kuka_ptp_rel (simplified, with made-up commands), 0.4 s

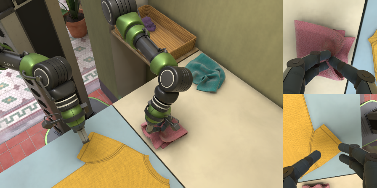R joints -7 -30 128 -23 -64 -144, 331 -228 113, 0 0 -100, -91 42 0, 33, tips 0 -26 145, 12 24 147, -12 24 146. L joints -27 20 70 33 -85 96, 519 -46 60, 4 12 -99, -32 -94 -12, 0, tips 0 6 142, 12 -6 144, -12 -7 145. Torso joints 746. Base. Camera 683 -412 776, -33 51 -79, 84 54 0

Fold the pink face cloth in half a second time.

R: GRIP(32.5)
L: PTP_REL {A1 -0.28, A2 0.35, A3 -3.19, A4 2.27, A5 2.63, A6 -1.50}
